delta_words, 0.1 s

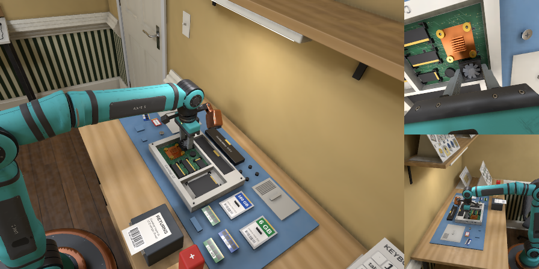R -6 691 714, 0 100 0, -55 0 83, 45. Base. Camera 743, 6 67 74, 100 -8 0

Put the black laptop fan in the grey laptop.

R down 8 tipaway 0 close 9 B500500500
